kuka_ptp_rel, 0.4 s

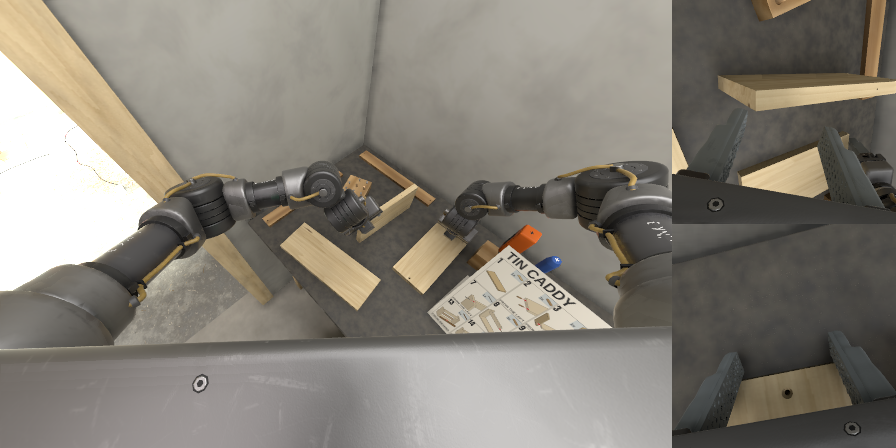R joints 69 39 -118 82 -48 -41 2, 535 -430 22, 33 -38 -86, -75 -66 0, 70. L joints 60 2 -83 90 -61 -50 2, 504 -106 158, 42 -35 -84, 34 -79 51, 59. Torso joints 862. Base. Camera 118 -3 763, 53 -2 -85, -3 -100 0

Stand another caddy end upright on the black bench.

R: PTP_REL {A1 -0.74, A2 -0.50, A3 1.05, A4 3.06, A5 -3.23, A6 -2.52, A7 4.18}
